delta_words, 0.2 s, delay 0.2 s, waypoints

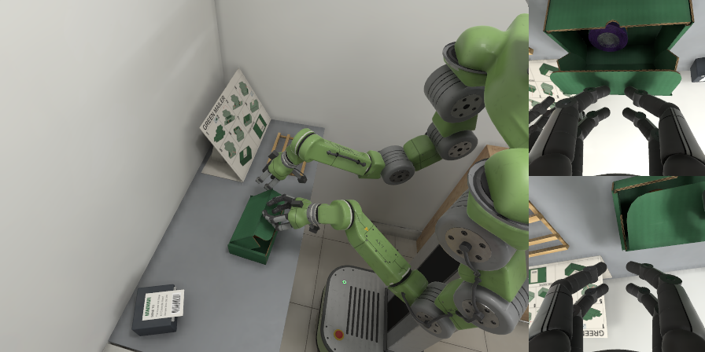R 0 829 690, -46 85 25, -46 1 -89, 26, tips 18 -21 146, 18 21 147, -18 21 146, -18 -21 147. L 14 840 555, -78 50 37, -43 0 -90, 19, tips 18 18 146, 18 -17 147, -18 -17 146, -18 17 147. Base. Camera 1016, -1 77 64, 100 1 0

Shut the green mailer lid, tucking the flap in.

R left 73 down 19 near 63 tipnear 8 ccw 6 tipright 18 close 1t500500500i500500500m500500500r500500500 L left 1 down 1 ccw 1 tipleft 1 close 1t500501500i500500500m500499500r500500500 B500500500
